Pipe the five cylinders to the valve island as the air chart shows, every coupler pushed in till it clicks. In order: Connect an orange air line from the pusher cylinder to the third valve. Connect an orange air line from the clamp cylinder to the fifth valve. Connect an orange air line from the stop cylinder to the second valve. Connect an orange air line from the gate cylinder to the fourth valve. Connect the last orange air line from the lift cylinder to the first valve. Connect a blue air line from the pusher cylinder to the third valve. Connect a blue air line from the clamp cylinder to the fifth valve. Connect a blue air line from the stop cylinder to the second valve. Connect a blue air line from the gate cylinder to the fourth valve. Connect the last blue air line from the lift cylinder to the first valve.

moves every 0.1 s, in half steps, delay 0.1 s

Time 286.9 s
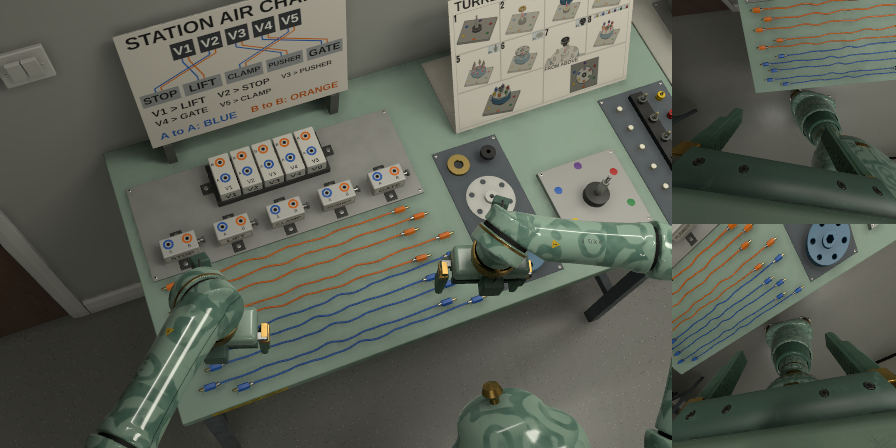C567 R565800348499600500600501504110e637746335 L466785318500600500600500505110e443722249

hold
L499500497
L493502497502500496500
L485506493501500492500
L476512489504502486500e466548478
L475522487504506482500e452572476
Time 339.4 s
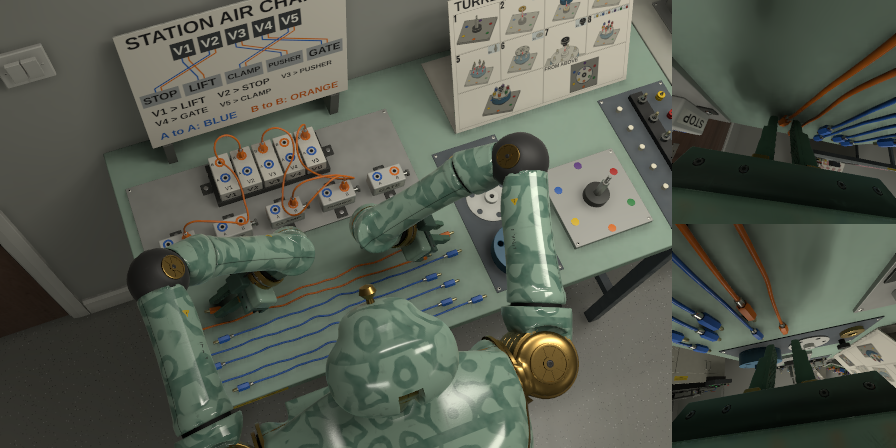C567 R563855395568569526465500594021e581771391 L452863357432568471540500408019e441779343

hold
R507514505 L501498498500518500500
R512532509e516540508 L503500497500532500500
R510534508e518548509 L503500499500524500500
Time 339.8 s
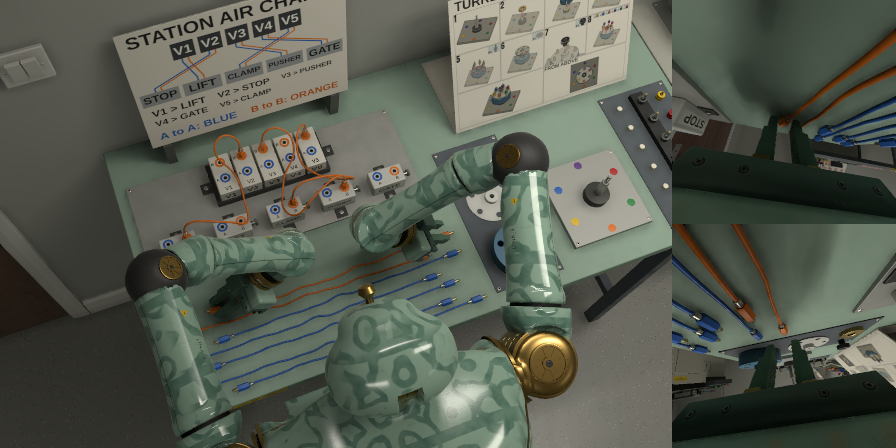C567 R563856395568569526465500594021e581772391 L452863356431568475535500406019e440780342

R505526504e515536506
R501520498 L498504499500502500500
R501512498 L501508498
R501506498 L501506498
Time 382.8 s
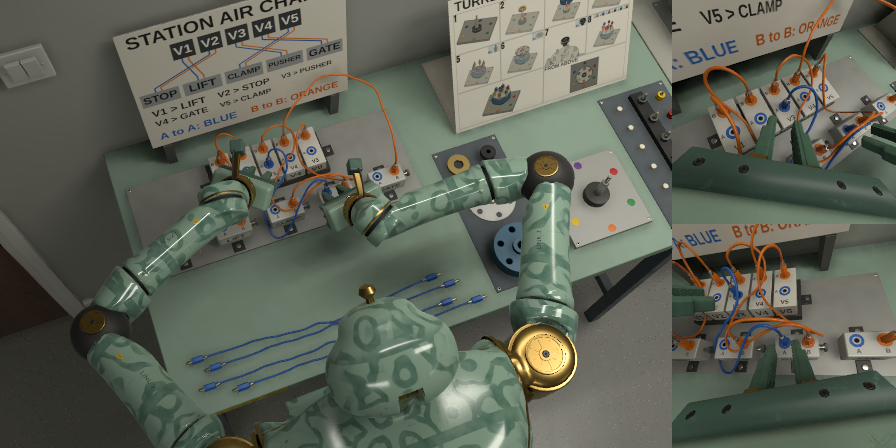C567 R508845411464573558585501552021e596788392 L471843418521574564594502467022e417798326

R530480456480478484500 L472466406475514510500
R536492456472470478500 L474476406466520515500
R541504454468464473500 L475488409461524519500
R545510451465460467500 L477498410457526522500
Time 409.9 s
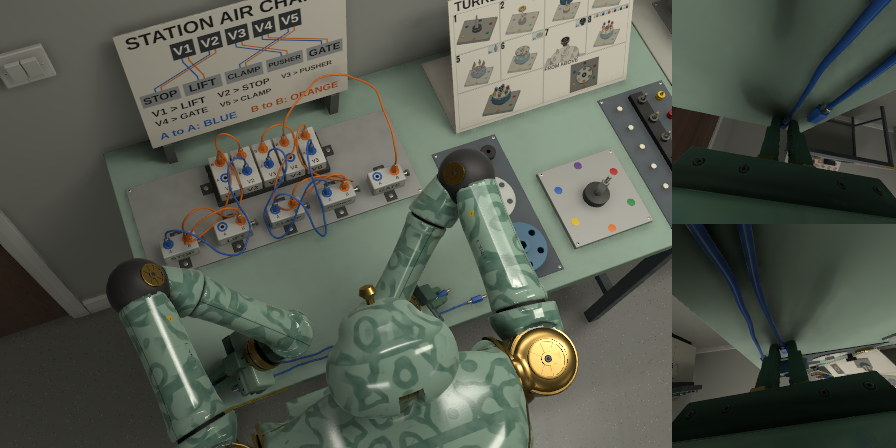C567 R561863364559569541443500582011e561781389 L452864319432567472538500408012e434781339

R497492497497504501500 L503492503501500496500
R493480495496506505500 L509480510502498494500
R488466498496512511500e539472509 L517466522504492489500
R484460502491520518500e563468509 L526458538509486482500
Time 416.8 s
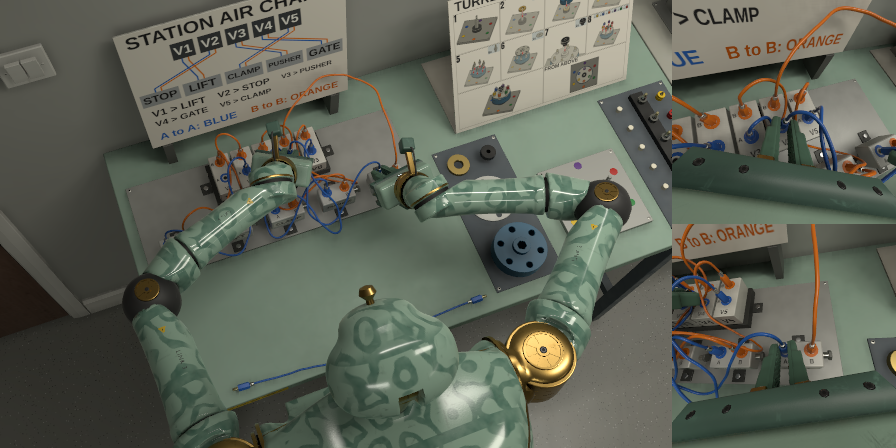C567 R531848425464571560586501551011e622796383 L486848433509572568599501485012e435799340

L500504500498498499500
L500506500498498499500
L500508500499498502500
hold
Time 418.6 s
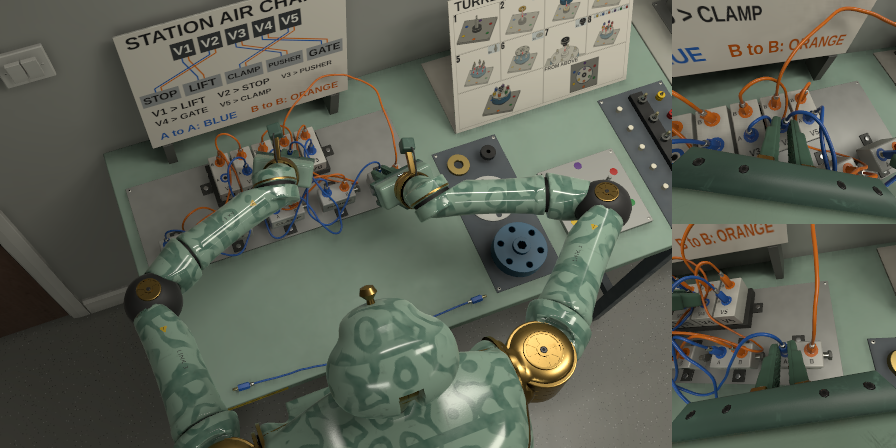C567 R531848425463571560586501551011e622796383 L486848433507572569599502488012e436800340

L494506504
L493506506
L495508507
L497508503
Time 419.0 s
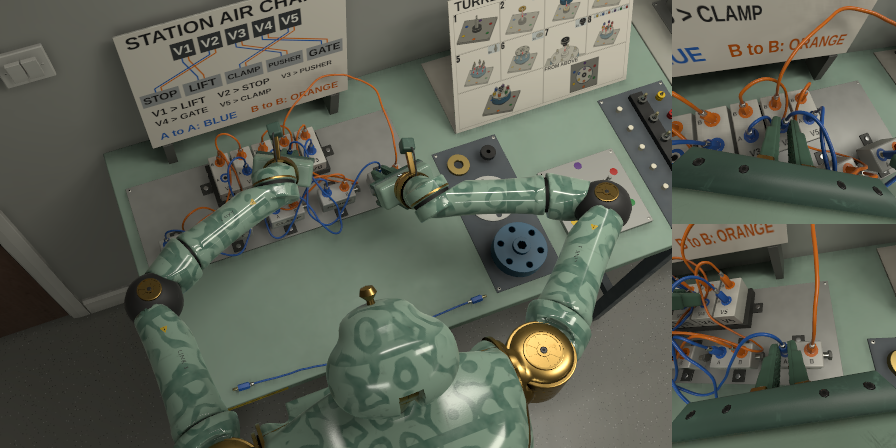C567 R531848425464571560586501551011e622796383 L486848433507572569599502488012e436800340

L497506501
L498506499
L497508497
hold
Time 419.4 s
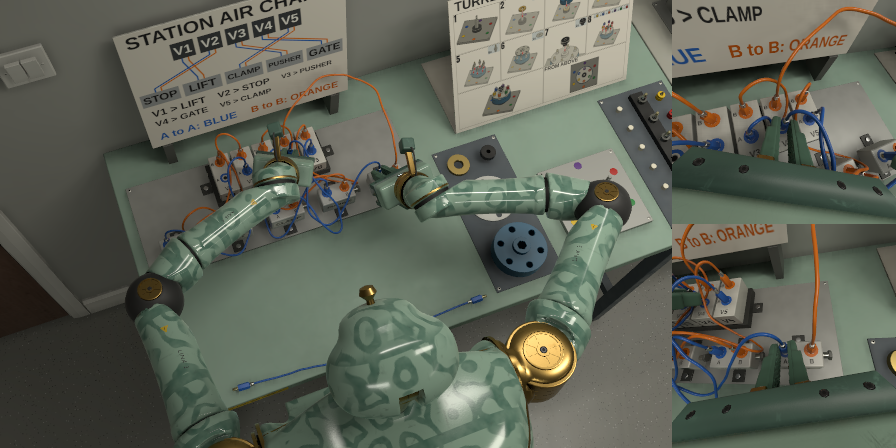C567 R531848425464571560586501551011e622796383 L486848433506572569599502488012e436800340

L498508495
L499508497
hold
L497508501496498499500
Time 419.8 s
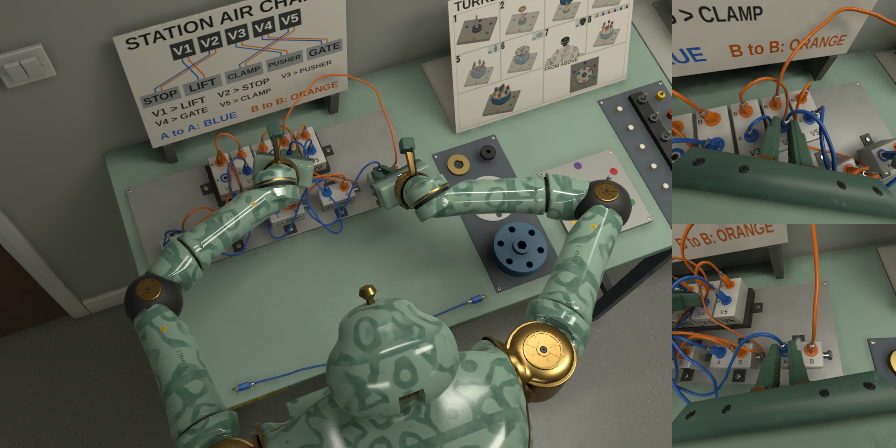C567 R531848425464571560586501551011e622796383 L486848433506572569599502489012e436800340

hold
L498508499497498501500
hold
L497506497
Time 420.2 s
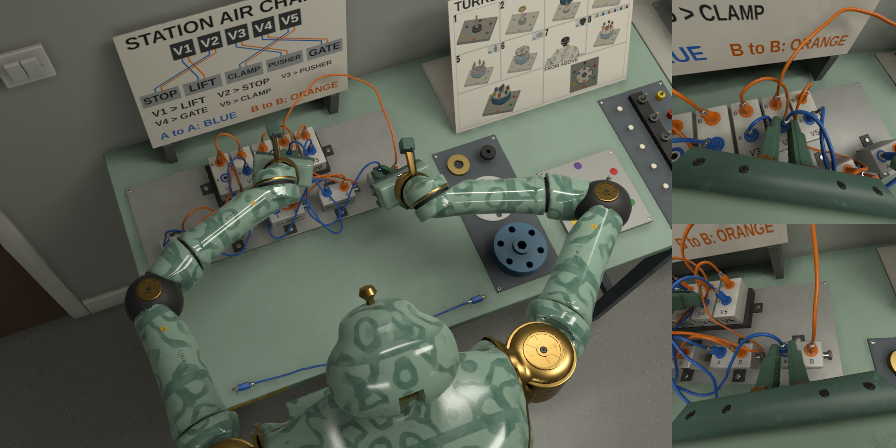C567 R531848425464571560586501551011e622796383 L486848433506572569599502489012e436800340

L494508498
L493508497
hold
L491506501497498501500
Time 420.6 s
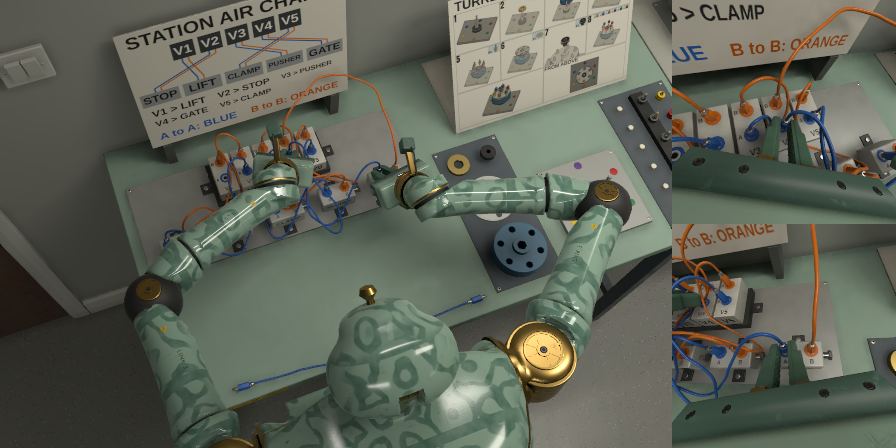C567 R531848425463571560586501551011e622796383 L486848433506572569599502489012e436800340

L490508503
L490508505
hold
L488508508
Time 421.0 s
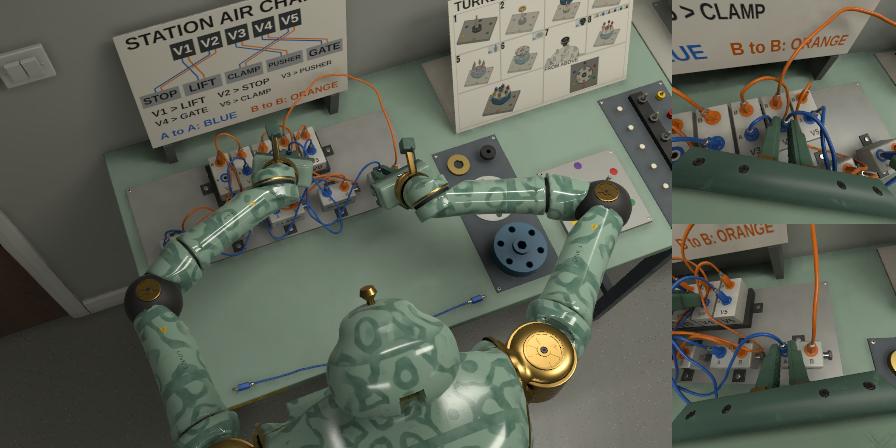C567 R531848425463571560586501551011e622796383 L486848433507572569599501489012e436800340

hold
L490508509
L492508510
L493508508
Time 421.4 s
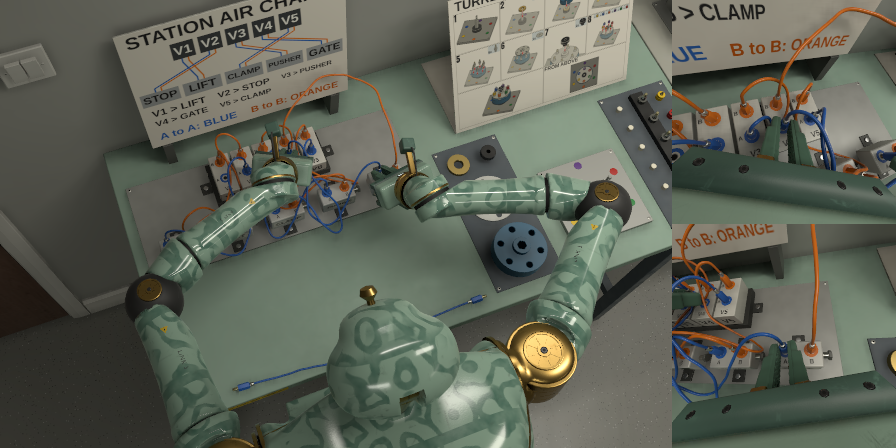C567 R531848425463571560586501551011e622796383 L486848434507573568599501489012e436800340

L493508506
L496508505
hold
L499508504
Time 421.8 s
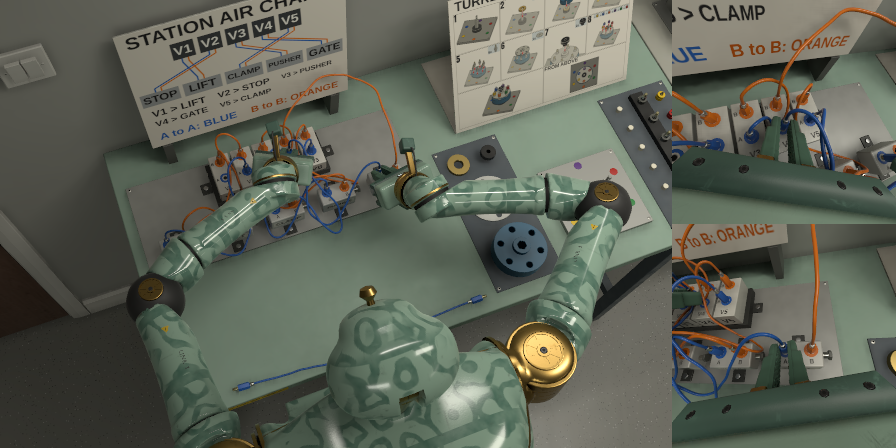C567 R531848425464571560586501551011e622796383 L486848434506573568599501490012e437800340

L501508503
L504508501
L504506500
L503508497
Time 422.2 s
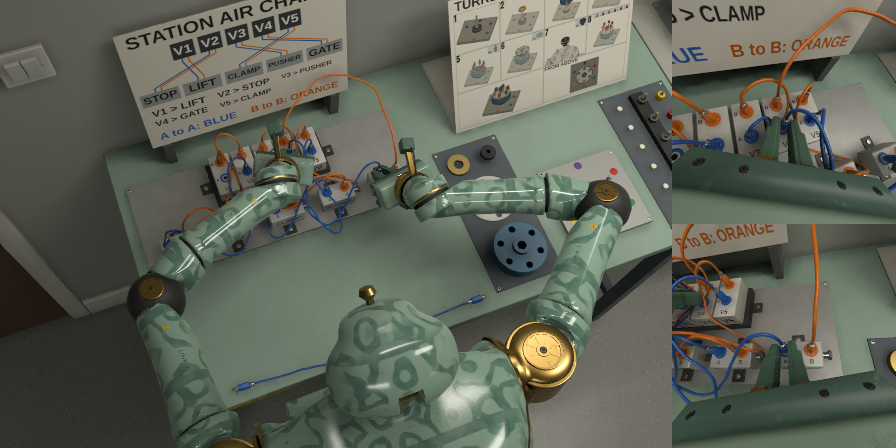C567 R531848425464571560586501551011e622796383 L486848434505572569600502490012e437800341

L506508496
L507508494
L506508490
hold
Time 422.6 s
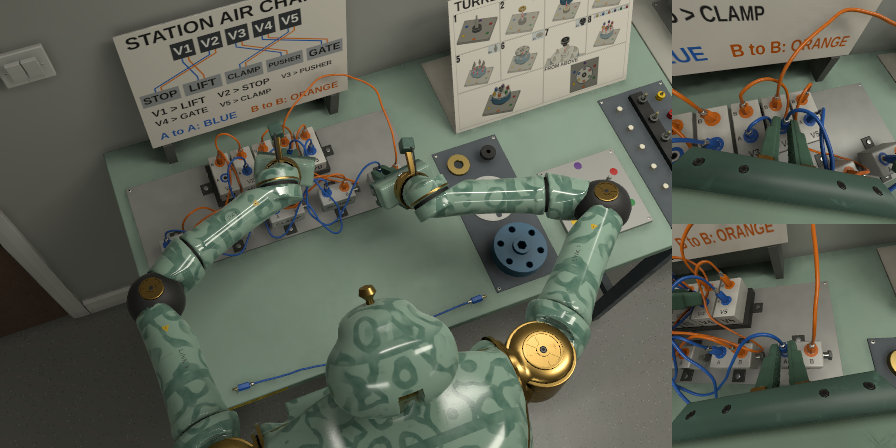C567 R531848425464571560586501551011e622796383 L486848433505572569600503491012e437800341

L503506499496500499500
L504508501496498499500
hold
L502508501
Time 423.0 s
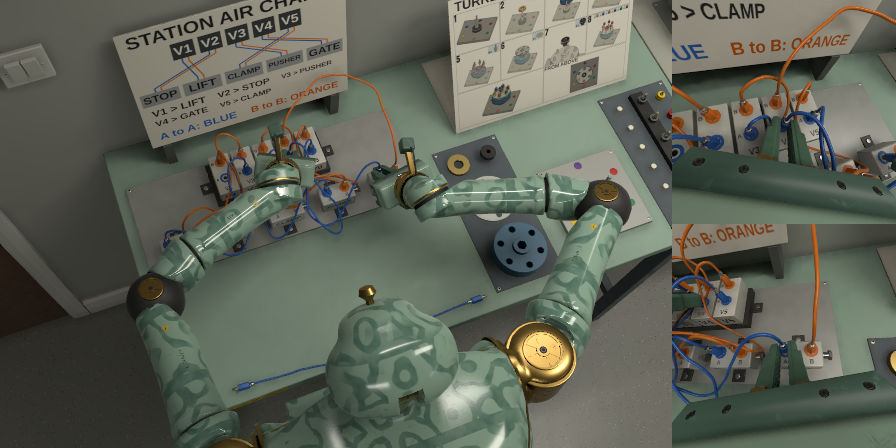C567 R531848425464571560586501551011e622796383 L486848433504572569600502491011e437800341

hold
L501506498
hold
L500508496
L498508495
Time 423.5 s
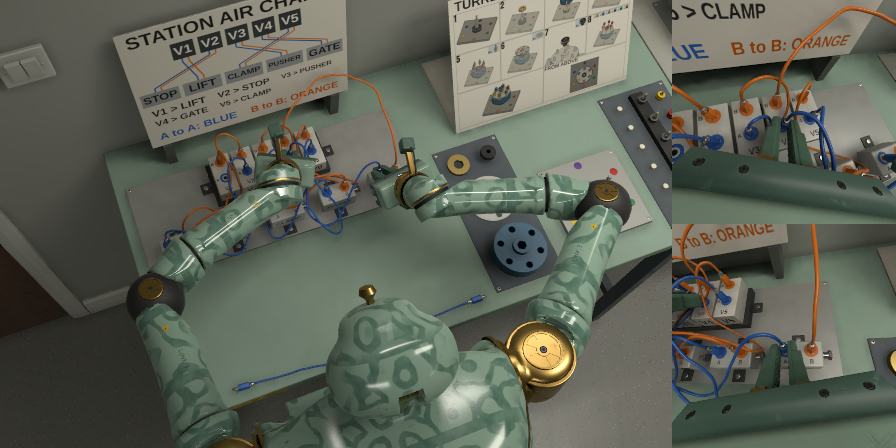C567 R531848425464571560586501551011e622796383 L486848433504572569600502492011e437800340

L495508496
L499508497
L501508498
hold
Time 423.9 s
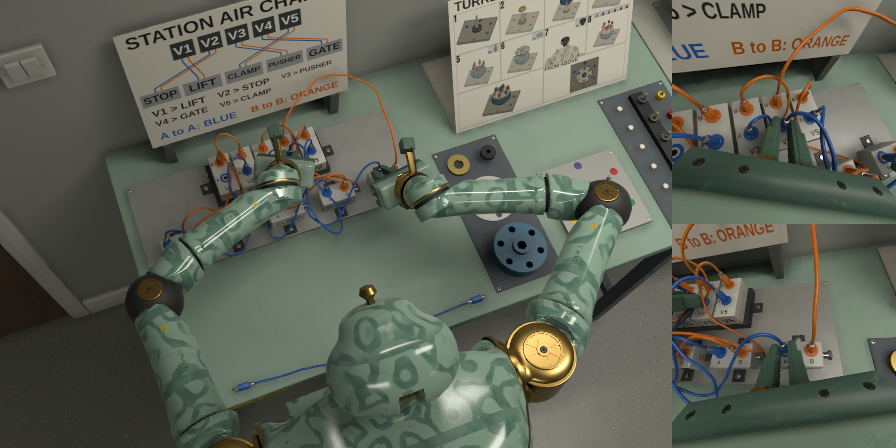C567 R531848425464571560586501551011e622796383 L486848433505572569600502491011e436800340

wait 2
L498508499
L494508498
L493508497
L490508498
L489508500
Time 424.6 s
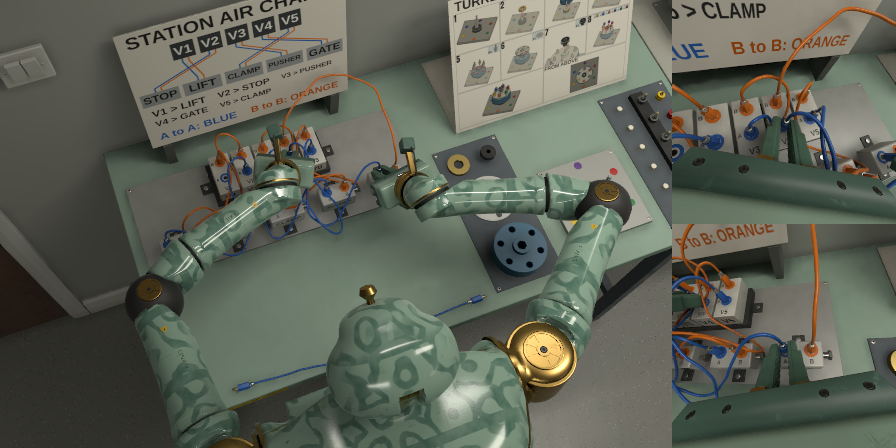C567 R531848425463571560586501551011e622796383 L486848433505572569600501491011e436800340

L487508501
L484508502
L481508504
R500504500499500497500 L481508505
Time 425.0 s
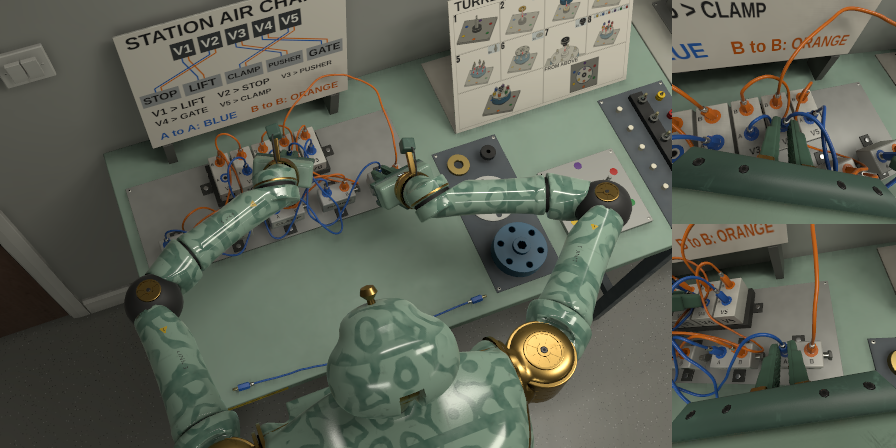C567 R531848425463571560586501551011e622796383 L486848433506572569600501490011e436800340

L482508508
L486508508500498504500
L490508505500500504500
L495508502500502504500
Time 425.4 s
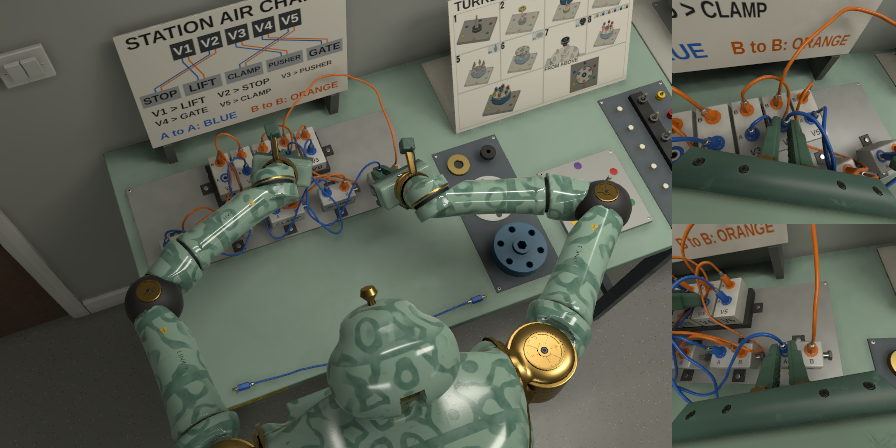C567 R531848425463571560586501551011e622796383 L486848433507572569599500490011e436800340

L497508501500504504500
L500508500
L501508498497502501500
L497508501
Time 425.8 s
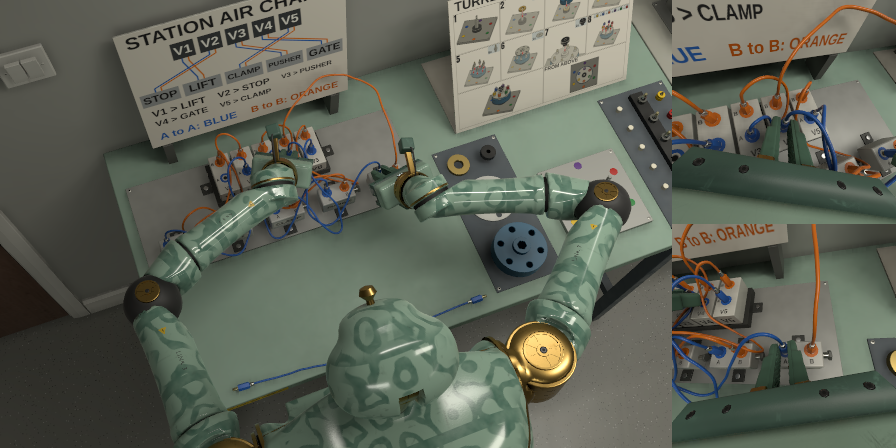C567 R531848425464572560586500551011e622796383 L486848433507572569599502487011e435801340

hold
hold
L497508501500498500500
hold
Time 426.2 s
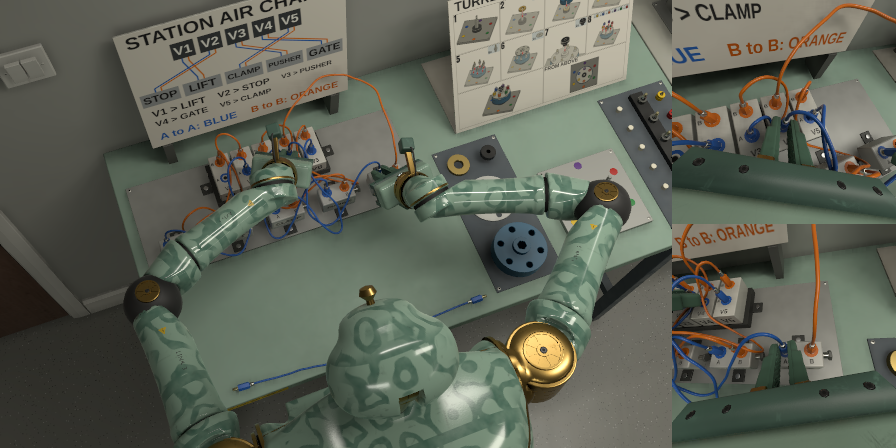C567 R531848425464571560586501551011e622796383 L486848433508572569599502486011e435801340

L497508501497498501500
L497508501497498501500
hold
hold
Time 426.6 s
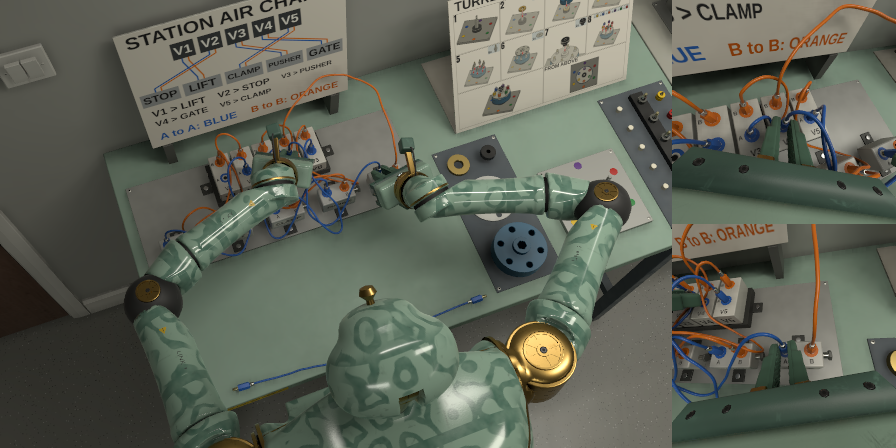C567 R531848425464571560586501551011e622796383 L486848433507572569599502487011e436801340

L499508504
hold
L500508506
hold
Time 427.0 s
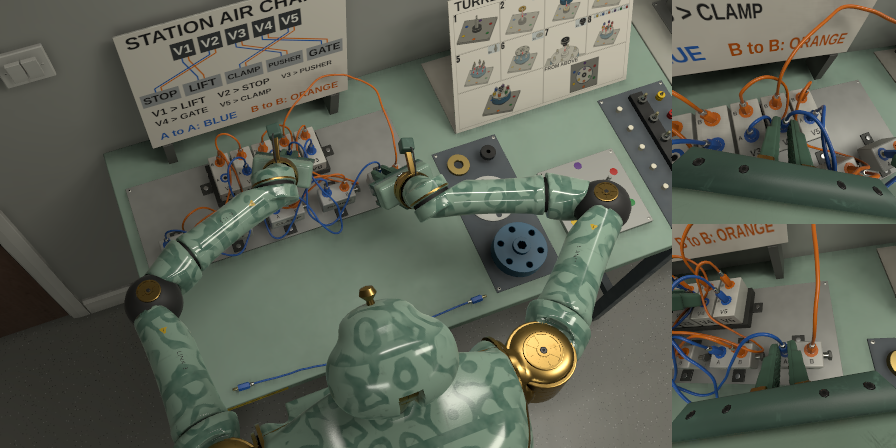C567 R531848425464571560586500551011e622796383 L486848433507572569599502488011e436801340

L502508505
hold
L502506505
L505508504
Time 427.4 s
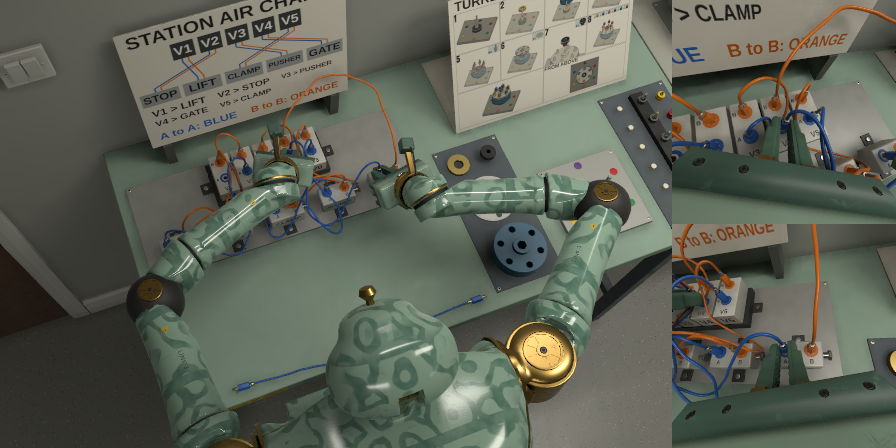C567 R531848425464571560586500551011e622796383 L486848434507572569599502488011e437801340

L506508502
L508506501
L510508502
L513508501
